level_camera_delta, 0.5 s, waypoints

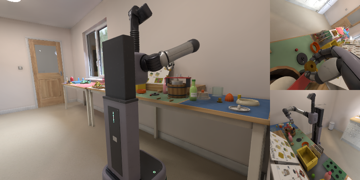R 331 -6 1223, 0 100 0, -85 0 53, 23, tips 12 21 104, 21 56 105, 6 56 106, -8 36 47. Base. Camera 998, -1 15 99, 100 3 0

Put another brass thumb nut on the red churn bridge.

R560492462496475503485t501517495i499492498m499493497r500500500 B500500500
